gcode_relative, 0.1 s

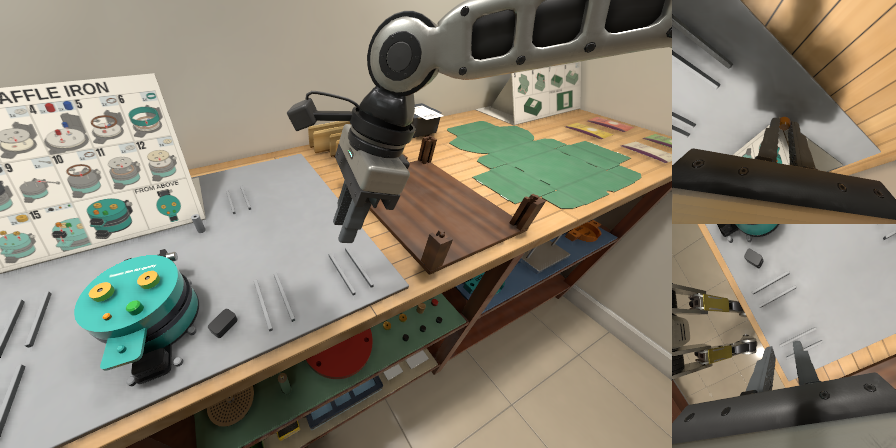R 398 -6 155, -5 25 -97, 98 22 0, 26. L 378 692 51, 22 -14 -97, 54 84 0, 14. Base. Head 1 42. Camera 124 2 405, 74 1 -67, 2 -100 0

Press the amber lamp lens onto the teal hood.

T2 G91 G1 X3.6 Y-10.5 Z9.8 A0.0 B0.0 C0.0 S0.0
